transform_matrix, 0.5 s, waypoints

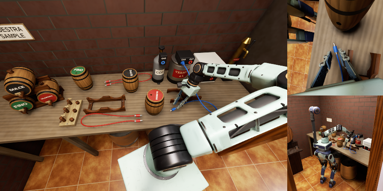R 271 -296 65, -2 30 -95, 100 5 -1, 28. Base. Head -26 52. Camera -12 102 700, 56 -27 -78, -44 -90 0
matrix: -0.050 0.998 -0.024 0.271 0.952 0.054 0.301 -0.296 0.301 -0.007 -0.953 0.065; gripper: 0.028
base: 0.000 0.000 0.000
head: -0.450 0.900

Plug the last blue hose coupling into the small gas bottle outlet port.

matrix: -0.038 0.999 -0.012 0.272 0.976 0.039 0.215 -0.283 0.215 -0.003 -0.977 0.022
head: -0.448 0.899
